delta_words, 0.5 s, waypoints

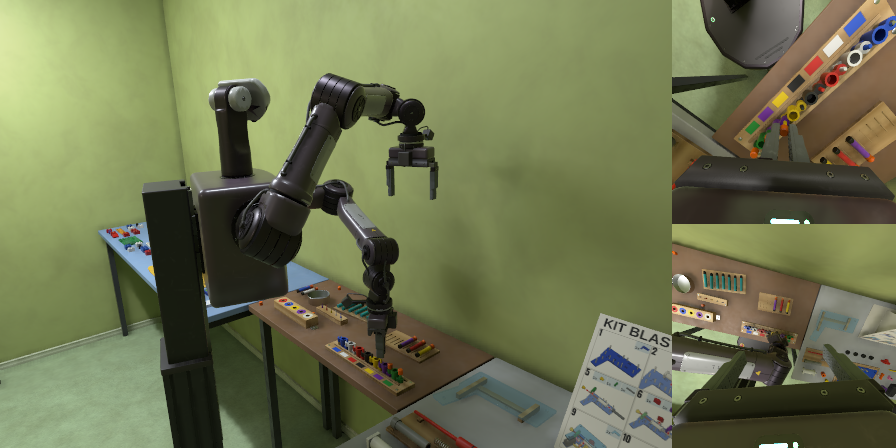R 187 254 1238, 0 100 0, 82 0 -58, 110. L 87 671 1161, 0 100 0, 25 0 97, 12. Base. Camera 741, -1 26 97, 100 5 0

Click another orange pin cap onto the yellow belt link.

R right 0 L down 6 away 2 tipright 1 close 12 B499500500
